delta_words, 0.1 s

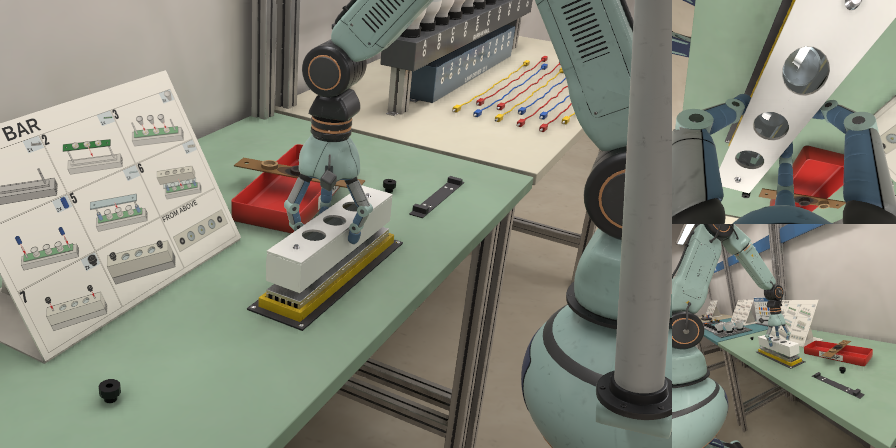R 13 565 1120, 0 100 0, -86 0 51, 63, tips 0 -48 147, 29 20 145, -29 20 145. Base. Camera 647, 2 45 89, 100 -5 0

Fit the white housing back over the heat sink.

R down 4 tipaway 0 close 15t500520497i498488498m502486497 B500500500
